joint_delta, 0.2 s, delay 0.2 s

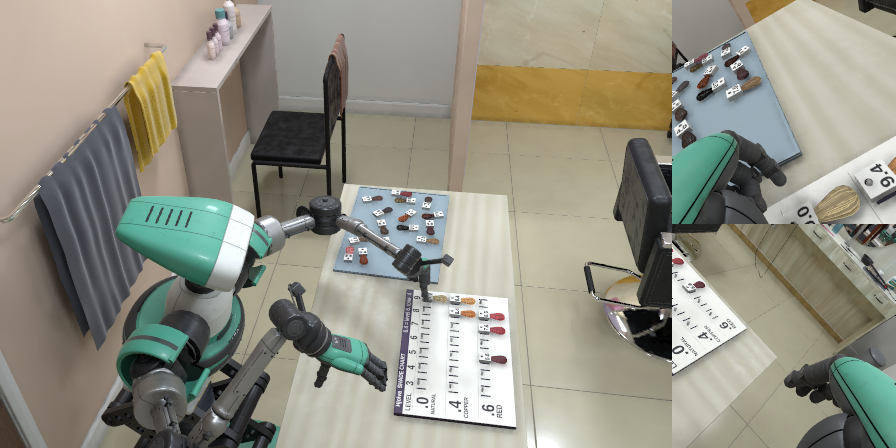R joints 123 55 -62 99 -86 97 -155, 502 -206 1171, 1 1 -100, 92 38 1, 96, tips 15 -12 123, 21 106 124, 4 106 125, -13 107 122, -28 104 102. L joints 89 61 -71 100 48 -113 128, 562 392 885, 21 1 -98, 11 -99 2, 36, tips 15 -13 125, 15 -82 125, 6 -44 69, -10 -41 60, -21 -39 55. Torso joints 161. Base. Camera 735 -1010 2191, -24 76 -61, 96 28 -2

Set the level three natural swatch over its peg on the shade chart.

Rt500500500 L510576528487517510403494t500497500i500504500m500501505r500501505l500501504 B500500500
